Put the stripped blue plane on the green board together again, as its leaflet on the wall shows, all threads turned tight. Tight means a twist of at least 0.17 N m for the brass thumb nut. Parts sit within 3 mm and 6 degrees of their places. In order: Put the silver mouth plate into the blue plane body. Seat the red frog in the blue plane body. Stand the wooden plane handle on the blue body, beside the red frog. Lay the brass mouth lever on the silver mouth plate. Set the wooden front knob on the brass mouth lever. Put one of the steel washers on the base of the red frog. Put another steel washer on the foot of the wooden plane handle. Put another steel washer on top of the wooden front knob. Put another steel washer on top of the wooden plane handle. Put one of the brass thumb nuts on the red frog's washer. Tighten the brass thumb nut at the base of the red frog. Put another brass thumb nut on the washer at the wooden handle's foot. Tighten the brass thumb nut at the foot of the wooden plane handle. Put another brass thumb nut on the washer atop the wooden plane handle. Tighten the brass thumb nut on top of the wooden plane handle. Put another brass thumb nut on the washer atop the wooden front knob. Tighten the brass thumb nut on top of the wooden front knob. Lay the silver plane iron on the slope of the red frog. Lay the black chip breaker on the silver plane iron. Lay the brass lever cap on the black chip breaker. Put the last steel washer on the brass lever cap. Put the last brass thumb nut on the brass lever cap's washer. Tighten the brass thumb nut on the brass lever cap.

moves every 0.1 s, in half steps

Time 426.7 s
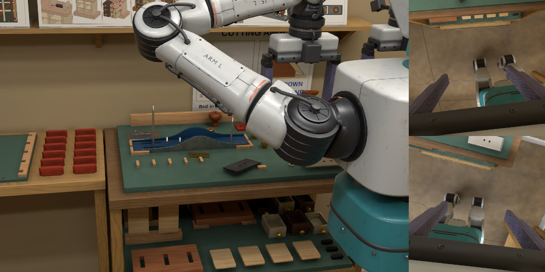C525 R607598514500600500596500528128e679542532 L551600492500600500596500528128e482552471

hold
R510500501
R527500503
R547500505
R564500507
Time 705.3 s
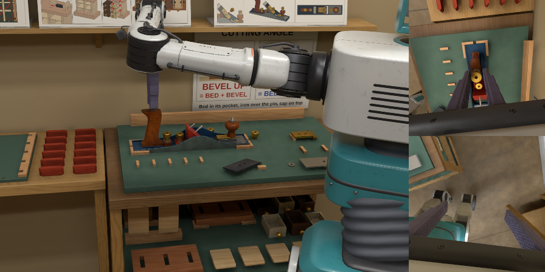C525 R670598528500600500596500473128e735552496 L468632584500600500474500596027e472571510

hold
hold
L500500500500550500490
L500500500500600500500
L500500500500616500500e500504500
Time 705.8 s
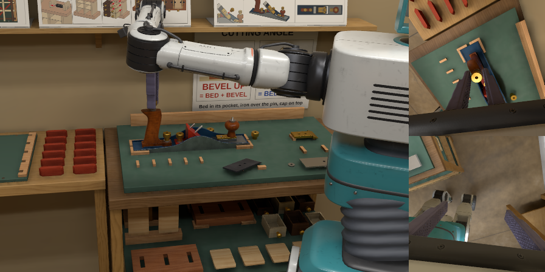C525 R670598528500600500596500473128e735552496 L468632584500600500522500598025e472571509

L500500500500616500500
L501500502500616500500
L501500502500616500500
L500500500500616500500
L500500500500616500500e499508498
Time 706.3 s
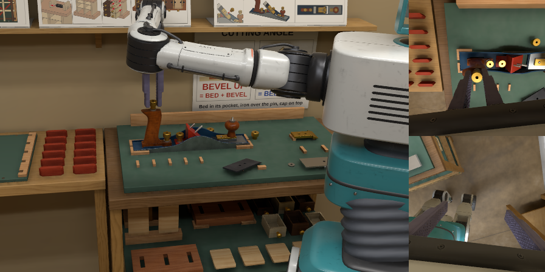C525 R670598528500600500596500473128e734552496 L468632584500600500597500524023e472571509

L500500500500616500500
L498500501500616500500
L498500501500618500500
L498500501500618500500
L498500501500616500500
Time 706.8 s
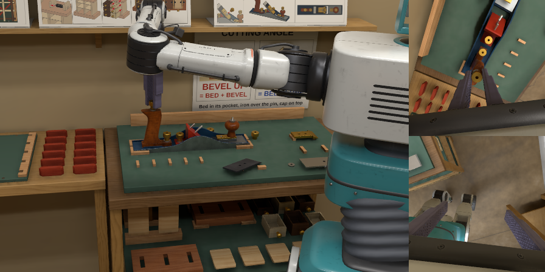C525 R670598528500600500596500473128e735552496 L468632584500600500564500423023e472572509

L498500501500600500510
L498500501500518500504e499506503
L498500501500428500500
L498500501500388500500
L499500498500382500500
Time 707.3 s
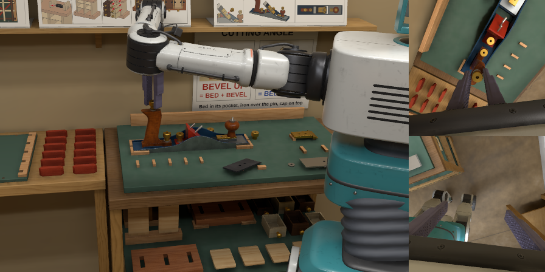C525 R670598528500600500596500473128e735552496 L468632584500600500584500445027e472572510

L500500500500384500500
L500500500500384500500
L500500500500384500500e500502500
L500500500500384500500
L500500500500384500500
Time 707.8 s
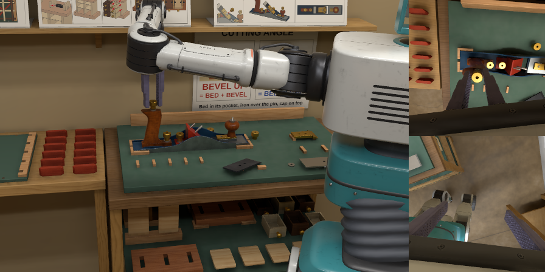C525 R670598528500600500596500473128e735552496 L468632584500600500586500551027e472571509

L500500500500384500500
L500500500500382500500e500500500
L500500500500382500500
L500500500500384500500
L500500500500400500490
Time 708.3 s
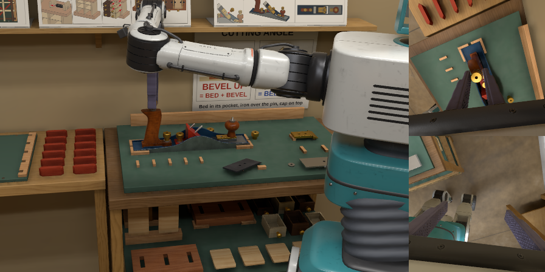C525 R670598528500600500596500473128e734552496 L468632584500600499494501600027e472571510

L500500500500482500500e499508498
L500500500502572499500
L501500502502610499500
L500500500500616500500
L501500502500616500500
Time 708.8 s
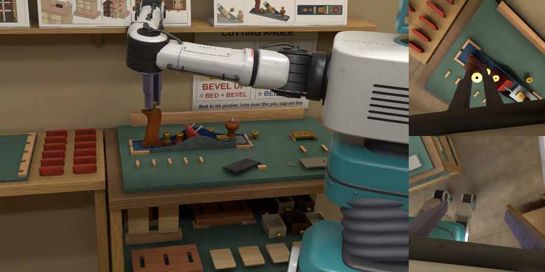C525 R670598528500600500596500473128e735552496 L468632584500600500561500579023e472571509

L500500500500616500500
L500500500500618500500
L500500500500618500500
L500500500500616500500e499508503
L500500500500616500500
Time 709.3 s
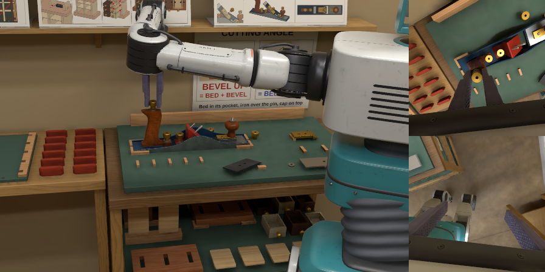C525 R670598528500600500596500473128e735552496 L468632584500600500598500479023e472572509

L498500501500616500500
L498500501500616500500
L498500501500616500500
L498500501500600500510
L498500501500518500505
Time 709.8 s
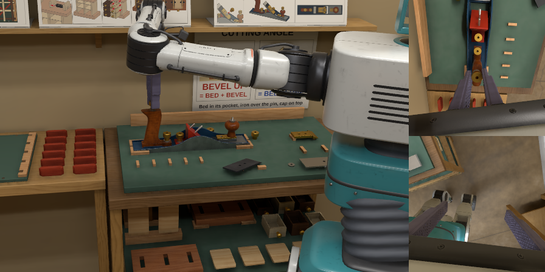C525 R670598528500600500596500473128e735552496 L468632584500600500540500408023e472572509

L497500502500430500500e500502500
L497502499500390500500
L500500500500382500500
L502498499500382500500
L502500499500384500500e499504503
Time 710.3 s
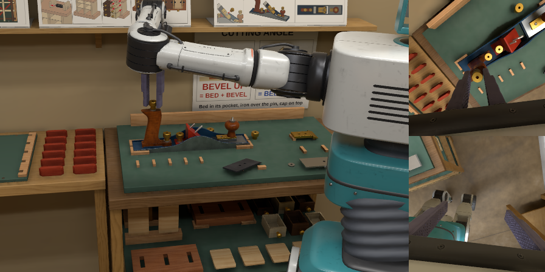C525 R670598528500600500596500473128e734552496 L468632584500600500599500487028e472571509

L500500500500384500500
L500502500500384500500
L500500500500384500500
L500500500500384500500
L500500500500384500500
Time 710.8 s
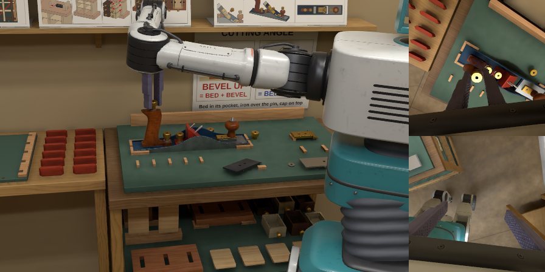C525 R670598528500600500596500473128e735552496 L468633584499600499556501583028e472571510

L500500500502384499500e499506498
L500500500502382499500
L500500500500392500500
L500500500500434500500
L500500500500476500500
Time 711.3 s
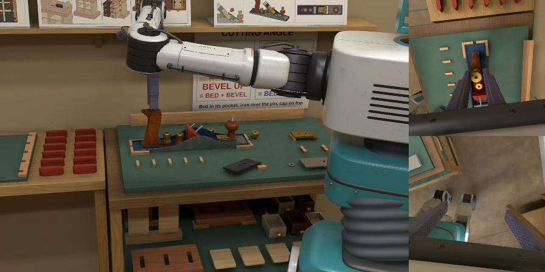C525 R670598528500600500596500473128e735552496 L468632584500600500474500596028e472571509

hold
L500500500
L500500500500510500489
L500500500500550500500
L500500500500594500500
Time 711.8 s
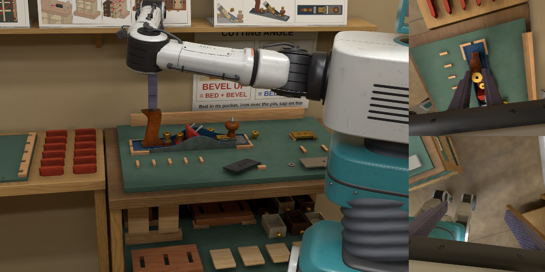C525 R670598528500600500596500473128e735552496 L468632584500600500499500600023e472571509

L499500503500614500500
L501500502500616500500
L501500502500616500500
L500500500500618500500e499510498
L500500500500618500500
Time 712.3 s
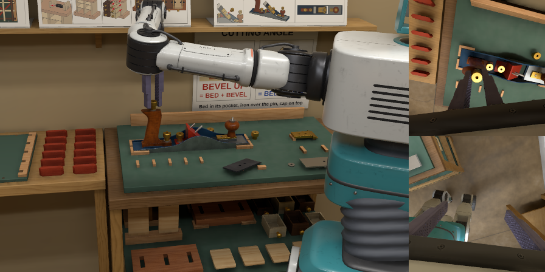C525 R670598528500600500596500473128e735552496 L468632584500600500590500544023e472572509

L500500500500616500500
L500500500500616500500
L498500501500616500500
L498500501500616500500
L498500501500616500500
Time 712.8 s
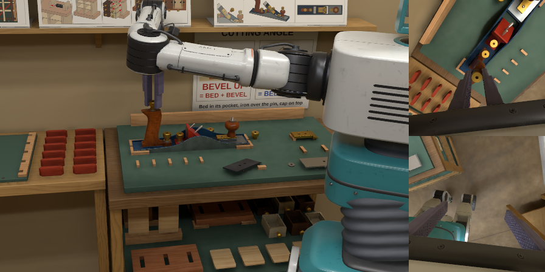C525 R670598528500600500596500473128e735552496 L468632584500600500579500439023e472571509

L498500501500616500500
L498500501500600500510
L498500501500518500504e499508503
L498500501500430500500
L498500501500390500500
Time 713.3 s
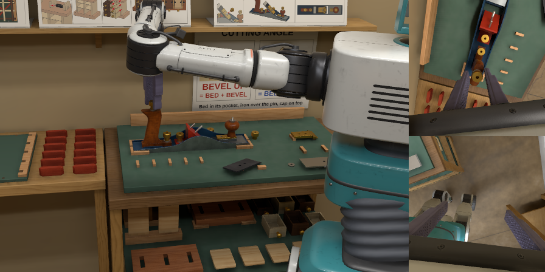C525 R670598528500600500596500473128e735552496 L468633584500600500569500427027e472572509

L500500500500382500500
L500500500500382500500
L500500500500384500500
L500500500500384500500e499506503
L500500500500400500485
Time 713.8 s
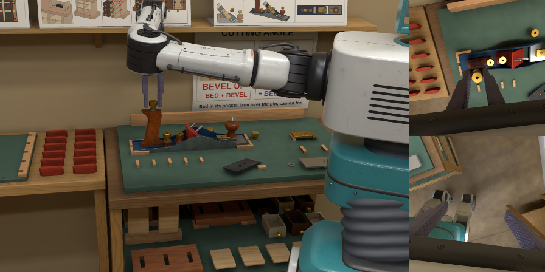C525 R670598528500600500596500473128e735552496 L468632584500600500596500529023e472572509

L500500500500478500500
L500500500500562500500
L500500500500600500500
L500500500500608500500
L500500500500608500500
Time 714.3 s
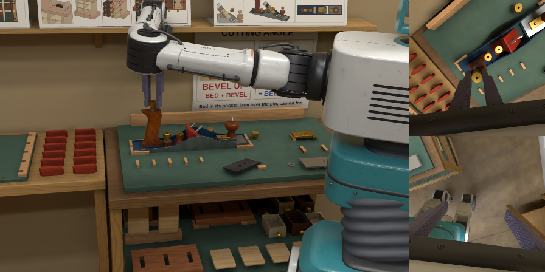C525 R670598528500600500596500473128e735552496 L468632584500600500594500465023e472572509

L498500501500608500500
L497500499498608501500
L497500499498598501500
L498500501500560500500e499508503
L498500501500522500500
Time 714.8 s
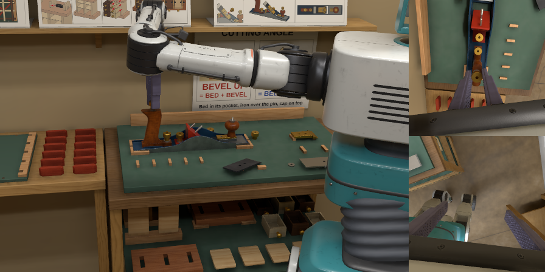C525 R670598528500600500596500473128e735552496 L468633584500600500543500410023e472572509

hold
hold
L497500502500516500500
L497500502500528500510
L498500501500522500505
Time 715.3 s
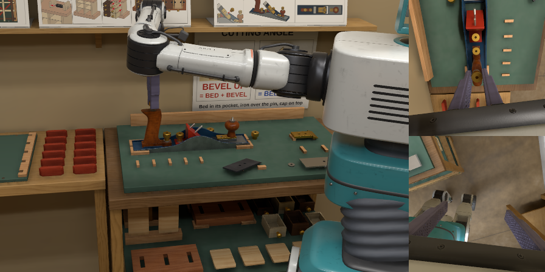C525 R670598528500600500596500473128e735552496 L468633584500600499530499404023e472572510

L498500501501506502500
L498500501501478502500
L498500501500452500500
L500500500500442500500
L500500500500438500500
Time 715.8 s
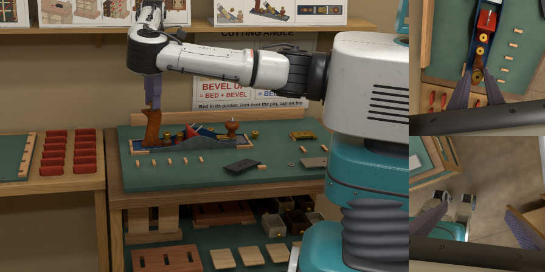C525 R670598528500600500596500473128e735552496 L468633584500600500555500416028e472572509

L500500500500418500500
L500500500500396500500
L500500500500386500500
L500500500500384500500e500504496
L500500500500382500500
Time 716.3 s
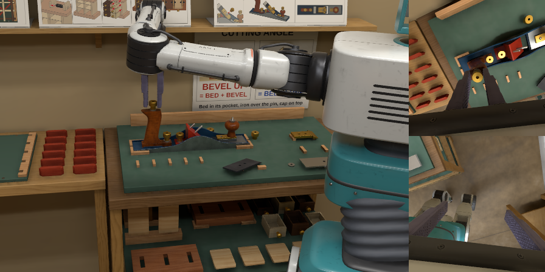C525 R670598528500600500596500473128e735552496 L468632584500600500600500509028e472571509

L502500499500398500485
L500500500500478500500
L500500500500564500500
L500500500500602500500
L500500500500606500500
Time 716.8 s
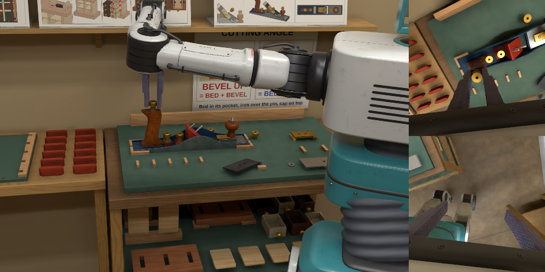C525 R670598528500600500596500473128e735552496 L468632584500600500599500485024e472571509

L500500500500608500500e499510498
L498500501500608500500
L498500501500608500500
L497500499501602502500
L498500501501564502500
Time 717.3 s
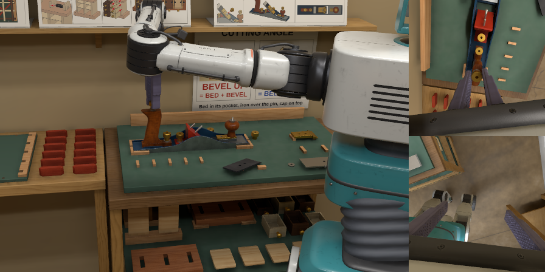C525 R670598528500600500596500473128e735552496 L468632584500600500545500411023e472572509

hold
hold
L498500501500502500500
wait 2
L499500503500518500500
L499500503500530500500
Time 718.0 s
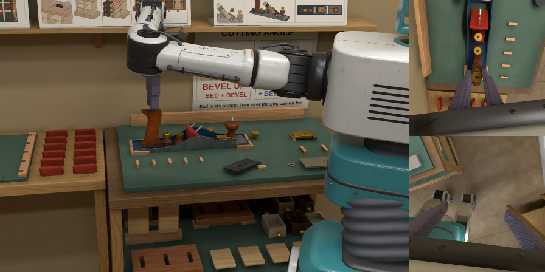C525 R670598528500600500596500473128e735552496 L468632584500600499537499407023e472572509

L499500503500522500500
hold
hold
L498500501501502502510
L498500501501502502506
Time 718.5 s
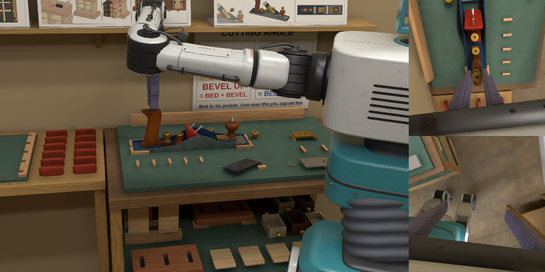C525 R670598528500600500596500473128e735552496 L468632584500600499528499404023e472572510

hold
hold
L500498500
L502490499499498498500
L504480500
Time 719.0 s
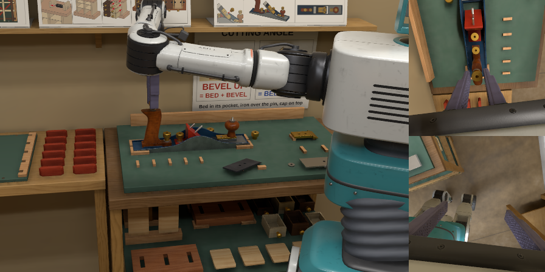C525 R670598528500600500596500473128e735552496 L468631584500600499528499404029e472572510

L509480499502500499500
L517484497504500500500
L537488497505498497500
L561492497506498494513
L582496501508496493500
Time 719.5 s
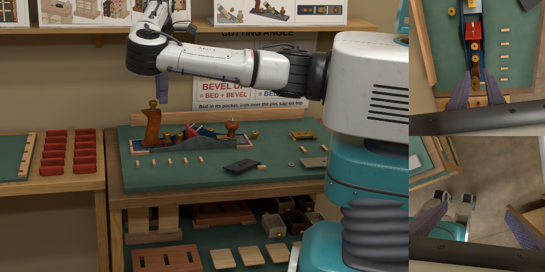C525 R670598528500600500596500473128e735552496 L476627583502600503529503404029e472571507

L594500506507494492500
L599506515504492491500
L598512522504492491500
L596516530502492492500
L592518535502492492500
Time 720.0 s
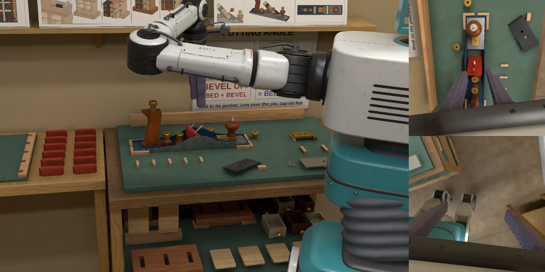C525 R670598528500600500596500473128e735552496 L503629588508599508536505407042e472573512

L589526538501492490500
L586532540501494490500
L583538540500494493500
L580544539500494493500
L577550537499496494500
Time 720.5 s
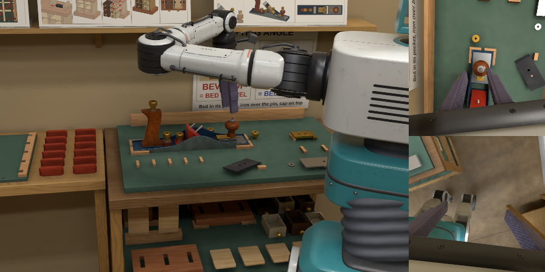C525 R670598528500600500596500473128e735552496 L526639599515598509543502410042e476578530

L572554532499496494500
L562552524500496496500
L551546517
L538536510501498497500e512506525
L527524507e509502516
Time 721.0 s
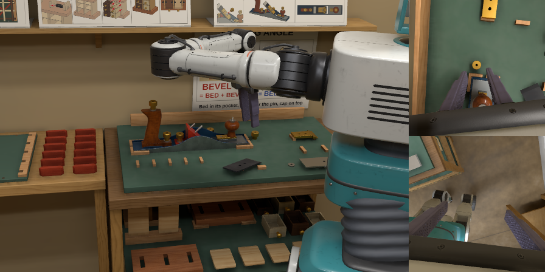C525 R670598528500600500596500473128e735552496 L542652605518598509545500411042e482584542

L514510504
L504506500
hold
hold
L503508501500500500492
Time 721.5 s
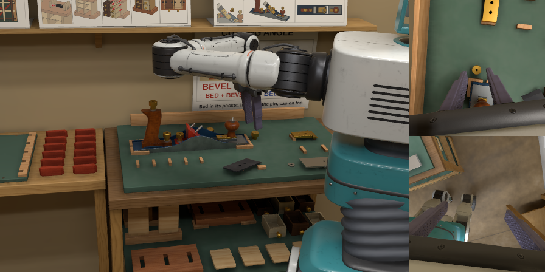C525 R670598528500600500596500473128e735552496 L544654606518598509545500411042e482585543

L505520501
L506530503
L506532503
L505528504502500499500
L504522502
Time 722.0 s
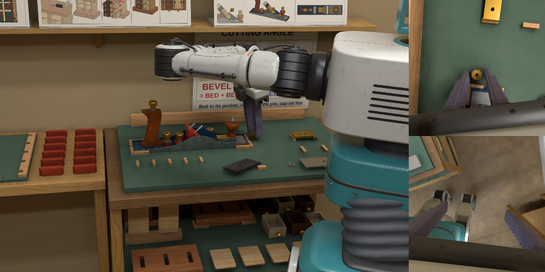C525 R670598528500600500596500473128e735552496 L546662607519598509545500411034e483587545

L503514501
L501506502
L500502500
hold
L500500500500500500466
hold
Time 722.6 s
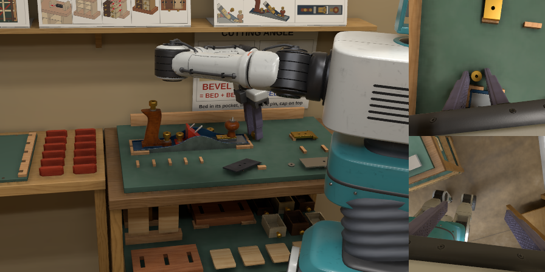C525 R670598528500600500596500473128e735552496 L546663607519598510545500411034e484587545

hold
hold
hold
L500490500
L500480500
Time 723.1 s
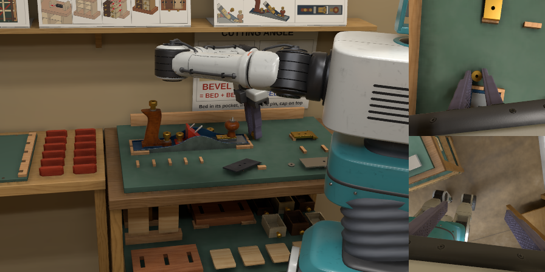C525 R670598528500600500596500473128e735552496 L546662607519598510545500411023e484587545

L500470500
L500468500
L500480500
hold
hold
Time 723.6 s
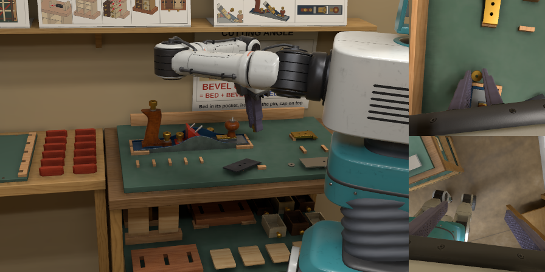C525 R670598528500600500596500473128e735552496 L546657607519598510545500411023e483586545

L498484497
L491468492
L467452480
L446442467
L436438465499502498500
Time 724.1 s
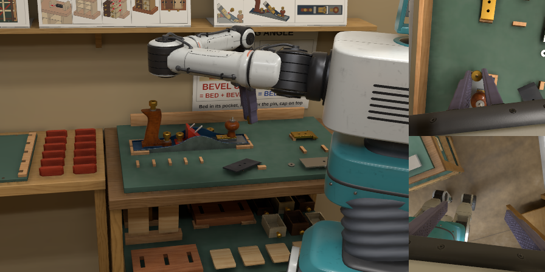C525 R670598528500600500596500473128e735552496 L541649603519598510546501411023e479582537

L437444472
L451466480
L469486486498500501500
L481500490
L487504494
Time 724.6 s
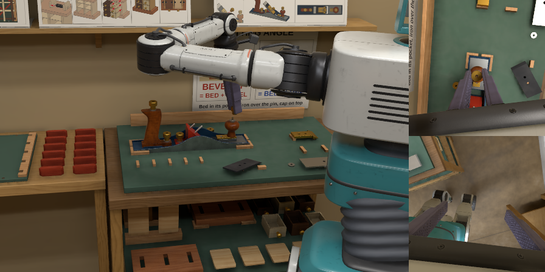C525 R670598528500600500596500473128e735552496 L528639597519598509545500411023e475578527

L494504497
hold
hold
hold
L500502500
L500506500
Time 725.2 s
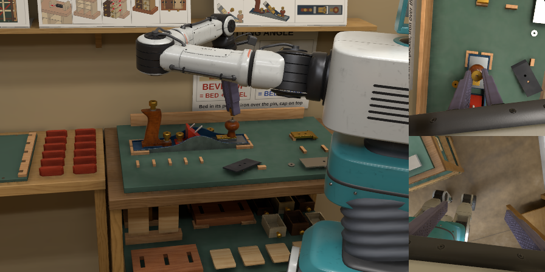C525 R670598528500600500596500473128e735552496 L527640596519598509545500411023e475577526

L500508500
L500506500
L500506500
L500506500
L500506500
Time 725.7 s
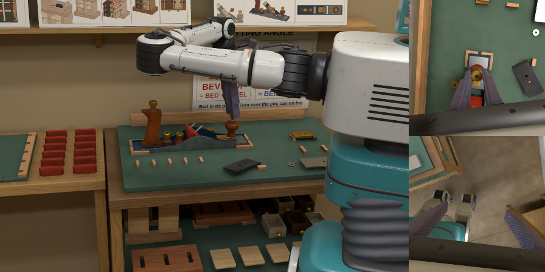C525 R670598528500600500596500473128e735552496 L527642596519598509545500411023e475577526

L500506500
L500506500
L500506500
hold
L500504500
hold
hold
L500500500
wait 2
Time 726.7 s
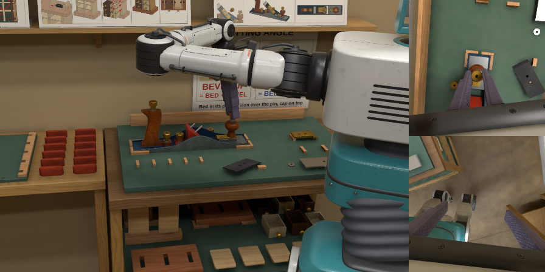C525 R670598528500600500596500473128e735552496 L527643596519598509545500411023e475577526

hold
L500500500500500500510
L500500500500500500505
hold
hold
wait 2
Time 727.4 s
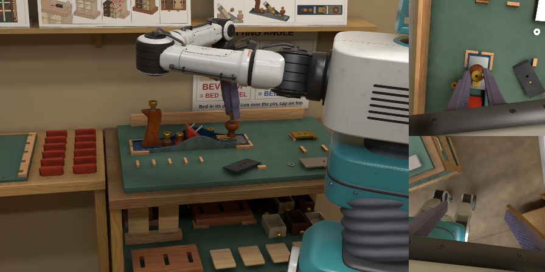C525 R670598528500600500596500473128e735552496 L527643596519598509545500411028e475577526

L500502500498500504500
L500502500494500513500
L500502500490500522500
L500502500487500526500
L500502500489486520500
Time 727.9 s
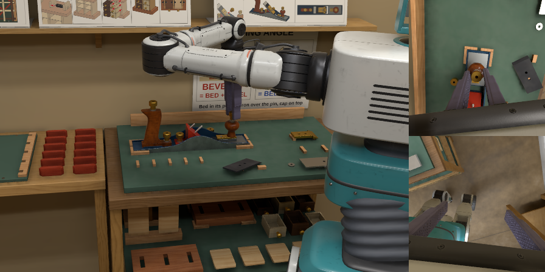C525 R670598528500600500596500473128e735552496 L527643596505600502545500411028e478581535

L500500500494446510500
L498500501498414504500
L500500500498404501500
L500500500500404500500
L500500500500404500500
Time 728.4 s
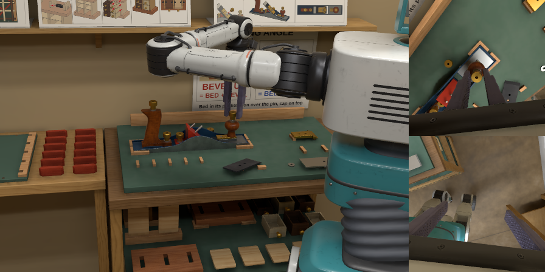C525 R670598528500600500596500473128e735552496 L527643596500600500593500464028e480582538

L500500500500402500500
L500502500500402500500
L500500500500402500500
L500500500500402500500
L500500500500402500500
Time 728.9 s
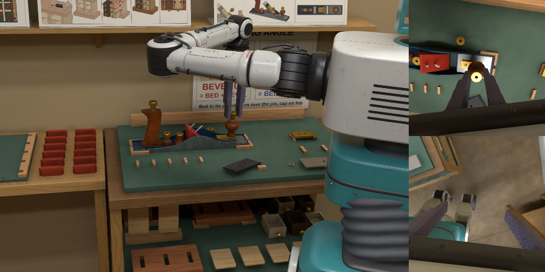C525 R670598528500600500596500473128e735552496 L527643596500600500584500554028e480582538

L500500500500404500500
L500500500500438500489
L500500500500520500500
L500500500500588500500
L502500499500614500500e496494498
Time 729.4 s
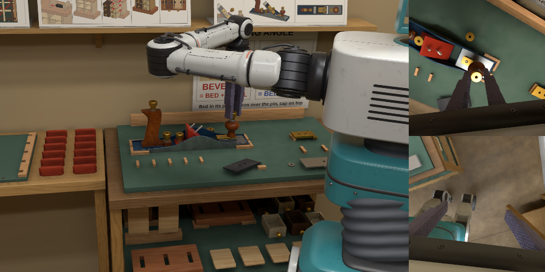C525 R670598528500600500596500473128e735552496 L527643596500600500576501565025e480583539

L500500500500616500500
L501500502499616498500
L501500502499616498500
L501500502502618499500
L501500502502618499500
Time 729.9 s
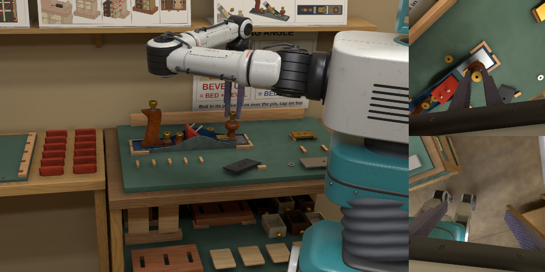C525 R670598528500600500596500473128e735552496 L526643596500600499596500470023e480582538

L503500501501616497500
L503500501499616498500
L503500501500616500500
L503500501502616499500
L503500501501618497500
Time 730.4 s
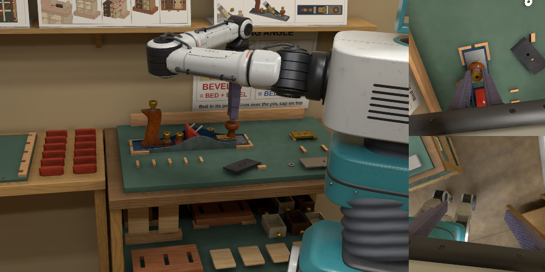C525 R670598528500600500596500473128e735552496 L526643596500600500504500400023e480582538

L503500501499580498510
L503500501500488500505
L503500501500414500500e497494499
L501500502500386500500
L501500502500380500500
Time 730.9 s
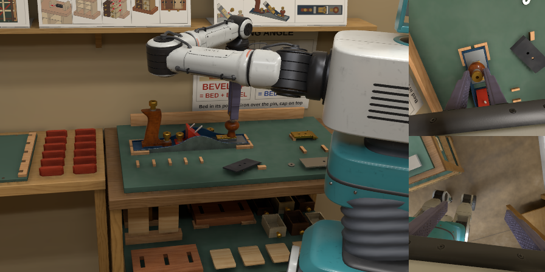C525 R670598528500600500596500473128e735552496 L527643597500600500523500403033e480582539

L500500500500382500500
L499500498500384500500
L499500498500384500500
L500500500500382500500
L500500500500382500500
